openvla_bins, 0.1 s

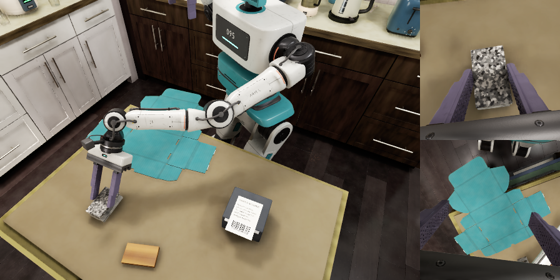R -91 -428 829, 0 67 75, 53 63 -57, 128. L -336 185 810, -25 94 23, -91 -31 28, 54. Base. Camera 1632, 0 -67 -75

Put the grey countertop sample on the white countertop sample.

128 128 128 128 128 128 255 128 130 129 128 128 128 142 128 128 128
